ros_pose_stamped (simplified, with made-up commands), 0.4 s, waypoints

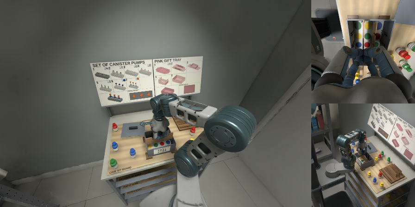R 411 29 151, 0 -3 -100, 72 -69 2, 4, tips 0 -11 157, 12 0 157, 0 12 157, -11 0 157. Base. Camera 25 144 705, 78 -18 -60, -22 -97 0
pose: {position: {x: 0.4114, y: 0.0287, z: 0.1510}, orientation: {x: 0.920, y: 0.392, z: -0.003, w: 0.014}}
gripper: {position: 0.0036}
thumb: {thumb_x: 0.0000, thumb_y: -0.0109, thumb_z: 0.1570}
index: {index_x: 0.0117, index_y: 0.0000, index_z: 0.1573}
middle: {middle_x: 0.0000, middle_y: 0.0117, middle_z: 0.1570}
ring: {ring_x: -0.0114, ring_y: 0.0000, ring_z: 0.1568}
base: {forward: 0.0000, left: 0.0000, turn_left: 0.000}

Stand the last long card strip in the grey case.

pose: {position: {x: 0.4109, y: 0.0253, z: 0.1122}, orientation: {x: 0.920, y: 0.392, z: 0.003, w: -0.007}}
gripper: {position: 0.0000}
thumb: {thumb_x: 0.0000, thumb_y: 0.0044, thumb_z: 0.1483}
index: {index_x: -0.0103, index_y: -0.0020, index_z: 0.1438}
middle: {middle_x: 0.0010, middle_y: -0.0093, middle_z: 0.1440}
ring: {ring_x: 0.0096, ring_y: -0.0020, ring_z: 0.1438}
